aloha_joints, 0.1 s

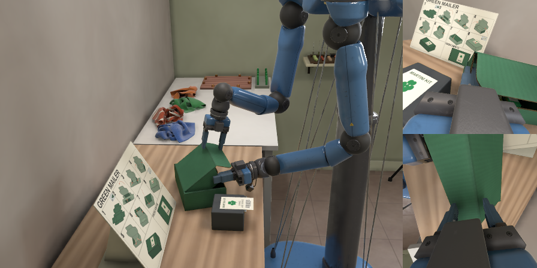R joints -28 6 111 -6 -105 -67, 460 -35 176, 22 1 -98, 97 6 22, 60. L joints -34 -18 86 -108 -41 120, 472 121 113, 99 9 -8, 9 -100 4, 2. Torso joints 776. Base. Camera 680 1444 871, -11 -91 -39, -99 14 -4
[-0.590, -0.312, 1.506, -1.891, -0.717, 2.093, 0.02, -0.493, 0.106, 1.935, -0.097, -1.836, -1.176, 0.64, 0.776, 0.000, 0.000, 0.000]

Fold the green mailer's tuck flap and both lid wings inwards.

[-0.591, -0.310, 1.497, -1.912, -0.726, 2.114, 0.45, -0.494, 0.105, 1.935, -0.098, -1.836, -1.175, 0.64, 0.776, 0.000, 0.000, 0.000]
